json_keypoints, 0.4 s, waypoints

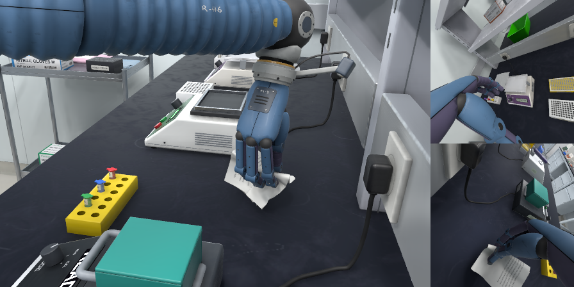R 648 -764 68, 27 11 -96, -87 -39 -29, 6, tips 19 30 144, 23 51 143, 6 51 142, -10 51 137. L 842 -83 375, 0 0 -100, -100 0 0, 116, tips 15 27 139, 23 -111 142, 6 -111 142, -10 -112 137. Camera 239 -1185 373, 52 75 -40, 83 -56 2
{"right": {"points": [615.8, -777.4, 182.4, 659.5, -758.6, 71.4, 636.5, -768.8, 63.8], "thumb": [19.0, 29.8, 144.5], "index": [22.8, 51.4, 143.0], "middle": [5.8, 50.7, 142.3], "ring": [-10.2, 51.2, 137.5]}, "left": {"points": [841.7, -83.1, 495.4, 773.8, -83.4, 375.3, 910.0, -82.9, 375.5], "thumb": [15.2, 26.8, 138.8], "index": [23.0, -110.9, 142.2], "middle": [6.0, -110.9, 142.1], "ring": [-10.5, -111.6, 137.4]}}

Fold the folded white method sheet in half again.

{"right": {"points": [595.8, -786.6, 173.3, 667.2, -755.1, 81.4, 649.4, -762.9, 67.9], "thumb": [19.1, 30.8, 144.4], "index": [22.6, 50.1, 142.5], "middle": [5.8, 50.2, 142.1]}, "left": {"points": [842.9, -83.4, 494.2, 774.8, -83.7, 374.2, 911.0, -83.2, 374.3]}}
